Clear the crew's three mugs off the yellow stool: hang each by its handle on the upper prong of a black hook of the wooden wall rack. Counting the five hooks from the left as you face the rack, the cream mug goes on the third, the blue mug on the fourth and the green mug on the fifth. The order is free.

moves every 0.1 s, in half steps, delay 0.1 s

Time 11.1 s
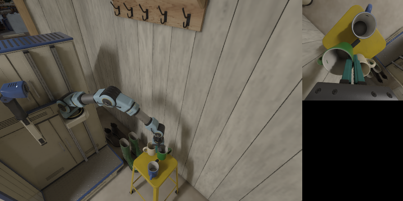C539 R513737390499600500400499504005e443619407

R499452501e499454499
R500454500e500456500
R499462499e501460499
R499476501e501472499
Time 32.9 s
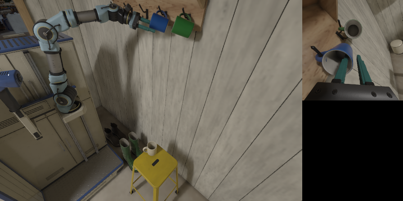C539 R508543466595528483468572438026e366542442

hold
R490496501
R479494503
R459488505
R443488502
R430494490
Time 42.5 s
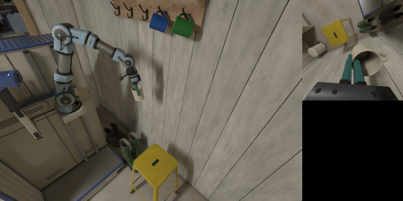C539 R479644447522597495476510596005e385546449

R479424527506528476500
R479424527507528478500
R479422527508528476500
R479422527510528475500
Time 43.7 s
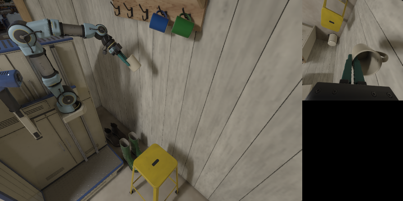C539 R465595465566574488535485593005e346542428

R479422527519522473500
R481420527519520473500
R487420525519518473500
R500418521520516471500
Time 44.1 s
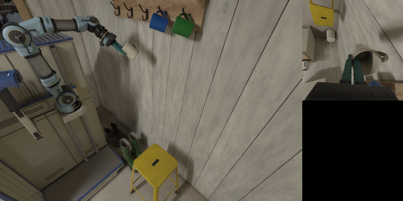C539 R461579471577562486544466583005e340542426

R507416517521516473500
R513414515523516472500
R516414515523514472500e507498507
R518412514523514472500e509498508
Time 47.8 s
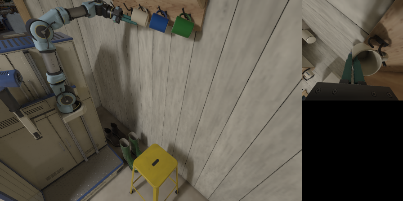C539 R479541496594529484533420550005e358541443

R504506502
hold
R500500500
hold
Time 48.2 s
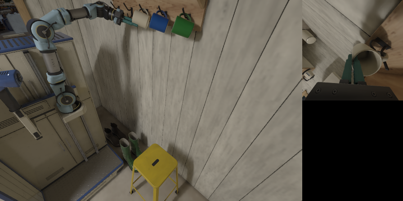C539 R480543496594529483533420550005e358541443

hold
R499498499500500500521
hold
hold
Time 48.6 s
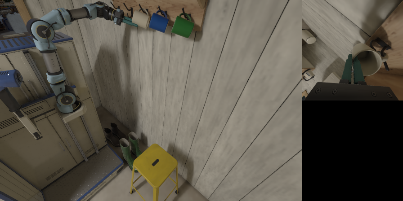C539 R480543497594529483534420550005e358541443

R500498500
hold
hold
R499500499
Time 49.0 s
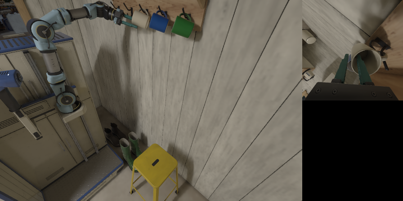C539 R480543497594529484533420550026e358541443

R489496499
R474492501
R453486504
R440488502
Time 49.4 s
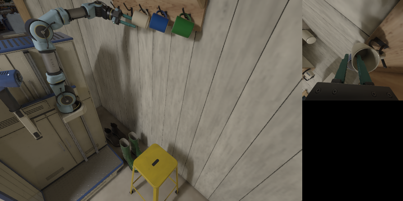C539 R476542497594529484533420550026e357541443

R429498486
R427514469499500501540
R428526452500500500540
R434534447500500500540e434510444
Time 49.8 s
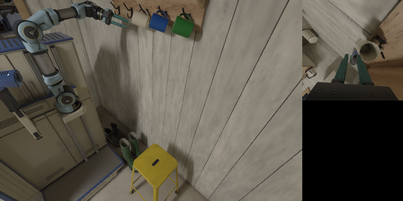C539 R461543493594529484533420550030e347541436

R449528455500502500540e452510452
R468518470500502503537e483508459
R485508484e500504476
Re503502489
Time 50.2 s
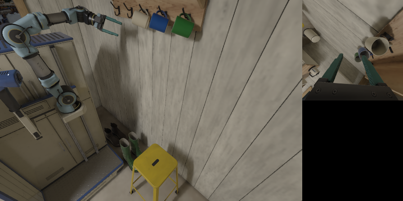C539 R452548485594529483533420550066e337543426

R499500499500500500500
R500500500
hold
hold
hold
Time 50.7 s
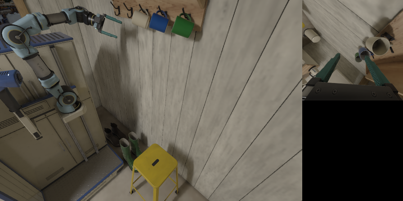C539 R451548485594529483534420550080e337543424

hold
hold
hold
hold
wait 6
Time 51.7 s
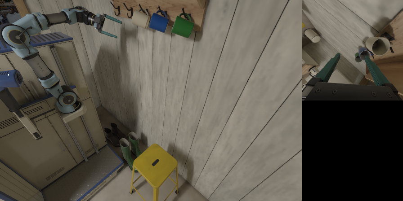C539 R451548485594529483534420550080e337543425

done
